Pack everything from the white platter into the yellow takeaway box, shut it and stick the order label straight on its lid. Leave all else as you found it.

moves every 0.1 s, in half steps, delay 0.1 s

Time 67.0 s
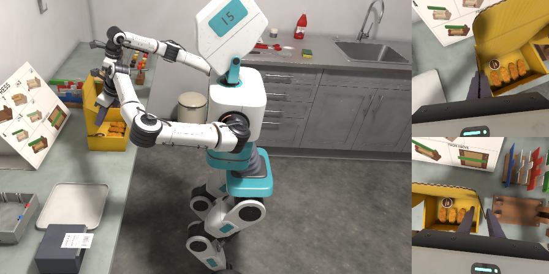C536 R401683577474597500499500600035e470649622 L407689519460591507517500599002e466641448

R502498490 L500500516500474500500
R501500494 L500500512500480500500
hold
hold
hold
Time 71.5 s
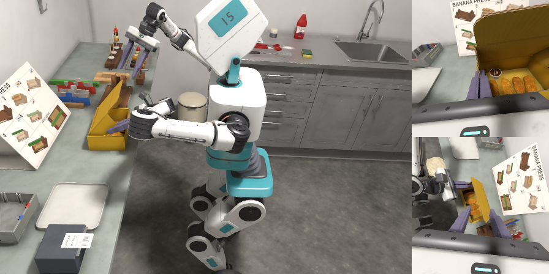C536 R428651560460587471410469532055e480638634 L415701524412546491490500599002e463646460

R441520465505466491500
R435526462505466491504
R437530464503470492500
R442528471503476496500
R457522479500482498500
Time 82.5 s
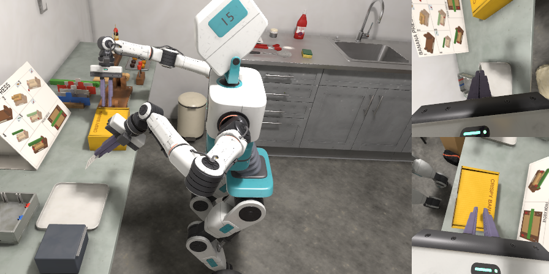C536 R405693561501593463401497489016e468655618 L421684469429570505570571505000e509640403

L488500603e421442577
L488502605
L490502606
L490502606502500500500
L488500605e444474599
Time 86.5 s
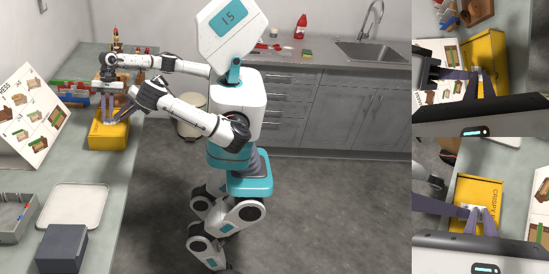C536 R407705547498592462401494489016e467661616 L417703552429570503570571507012e467630479

R500510500 L516484498
R502500500500500498500 L531468495
R506490501501500496500 L545454487500500500517e519462485
R520480503 L547454461e520458463
R534478505500500498500 L541458433500498500538
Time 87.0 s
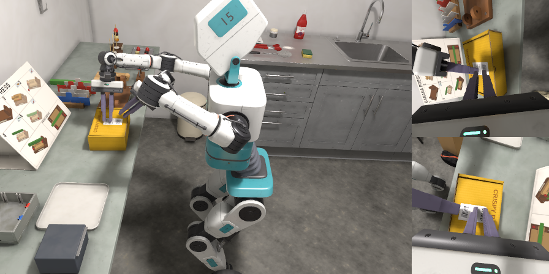C536 R408704547500593462401496489016e467661615 L425695549429570503570571507012e469625477

R536498503501500496500 L529466413
R528518502 L523474404500500498538
R514526502501500496500 L520480410
R504522501 L516482424498498500505
R502514500499498504500 L510488447498498500500
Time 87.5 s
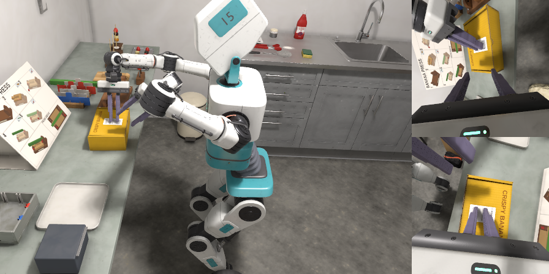C536 R415705548502593463401498490016e469663621 L433687527429570504570571508070e475618454

R502510500498498510500 L507494467
R500510500499500508500 L502498484
R500510500
R500500500
R500486502502500498503
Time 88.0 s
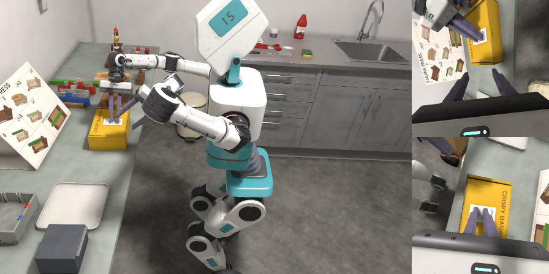C536 R415705548497592461401493489016e470664624 L434685520429570503570571508070e478618446

R500458510500500502500
R500434524499500504530
R500430553498500510500
R500438577498500514524
R502450581498500514500
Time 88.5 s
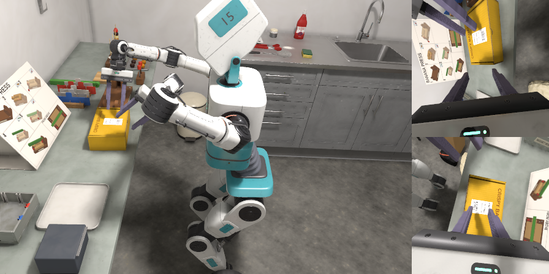C536 R415692557493592461401488489056e472658627 L434685520429570503570571508070e478618446

R502460569500500510506
R501470549501500508500
R501482531
R502494514500500502500
R500498502
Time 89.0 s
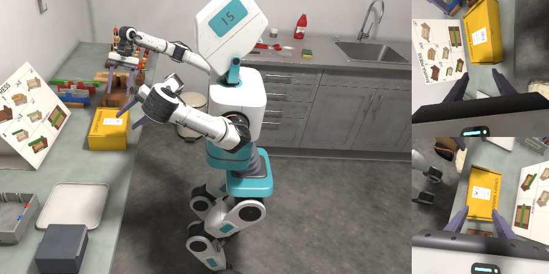C536 R416683571485591461403480490069e479656638 L434685520429570503570571508070e478618446

hold
hold
hold
hold
hold
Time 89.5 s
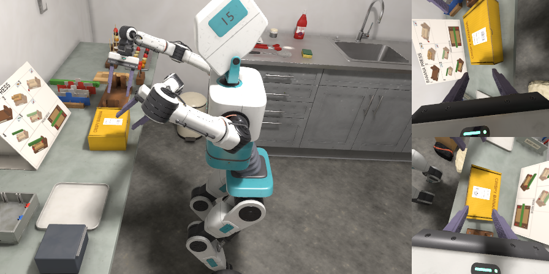C536 R416683571485591461403479490069e479656639 L434685520429570503570571508070e478618446

hold
hold
hold
hold
hold
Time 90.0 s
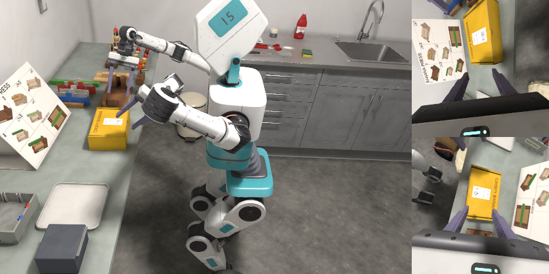C536 R416683571485591461403479490069e479656639 L434685520429570503570571508070e478618446

done
